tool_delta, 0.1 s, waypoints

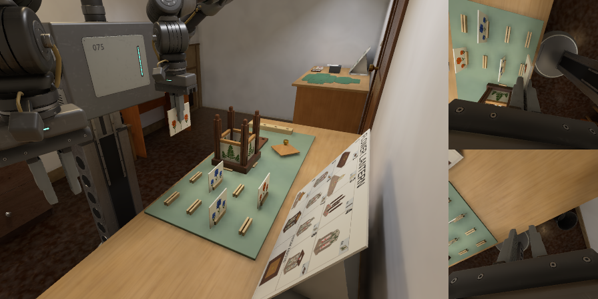R -250 226 305, 0 100 0, -69 0 -73, 22. L -134 241 675, 0 100 -1, -88 0 48, 2. Base. Camera 1312, 0 46 89, 100 1 0

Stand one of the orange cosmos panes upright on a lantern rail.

R500499500499500499500 L442497470499499498498 B500500499
